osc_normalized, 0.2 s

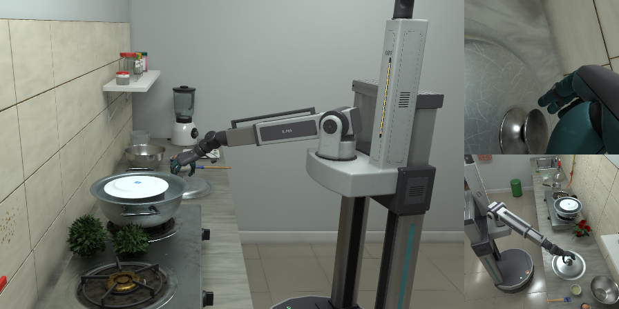R 568 -502 69, 17 -41 -90, 98 20 9, 68, tips 15 6 122, 21 89 123, 4 89 123, -12 89 120, -28 90 104. Base. Camera 920 1499 756, -27 -92 -28, -96 28 3

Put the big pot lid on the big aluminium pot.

[0.007, -0.021, -0.046, 0.000, 0.000, 0.000, -0.46, 0.000, 0.000, 0.000, 0.000, 0.000, 0.000, 0.000, 0.000, 0.000, 0.000, 0.000, 0.000, 0.000, 0.000, 0.000, 0.000, 0.000, 0.000]
